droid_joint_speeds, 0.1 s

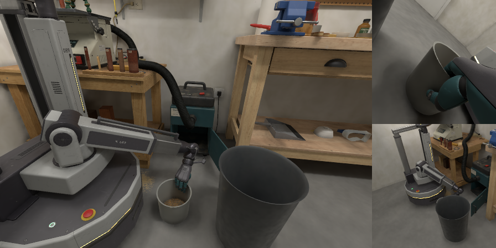R joints -30 67 131 -33 -103 137, 515 137 97, -5 -19 -98, -23 -95 19, 0, tips 17 43 120, 21 59 122, 5 52 122, -12 53 119, -27 58 108. Torso joints 12. Camera 570 -532 842, -8 89 -45, 99 11 4

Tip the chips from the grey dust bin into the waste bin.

[0.00, 0.13, -0.032, -0.02, -0.11, -0.07, 1.00, 0.000, 0.000, 0.000, 0.000, 0.000, 0.000, 0.000, 0.000, 0.000, 0.000, 0.000, 0.000, 0.000, 0.000, 0.000, 0.000]
